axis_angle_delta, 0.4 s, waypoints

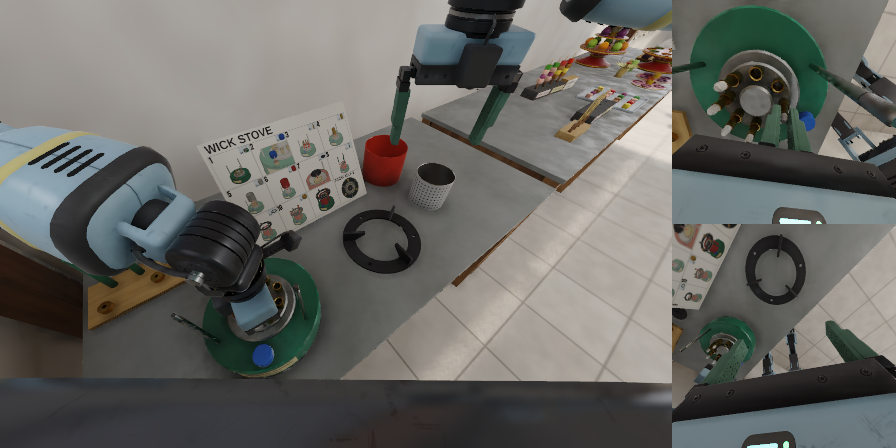R 499 -146 373, 0 0 -100, 0 -100 0, 110. L 318 130 139, 0 1 -100, -84 -54 0, 11. Base. Camera 183 1 544, 64 0 -77, 1 -100 0

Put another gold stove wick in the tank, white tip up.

right position: 0.0 0.0 0.0
left position: 0.0 0.0 -0.1; rotation: -0.94 -0.29 -0.18 0.1; gripper: 2.6
base: 0.0 0.0 0.0
